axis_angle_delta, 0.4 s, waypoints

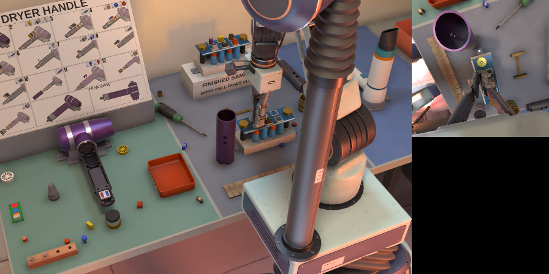R 383 -23 104, 0 1 -100, 100 -1 0, 8. Base. Camera -633 562 1125, 67 -29 -68, -39 -92 0

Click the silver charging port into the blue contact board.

position: -0.1 0.0 -1.2; rotation: -0.09 0.89 0.45 0.1; gripper: 0.0
base: 0.0 0.0 0.0
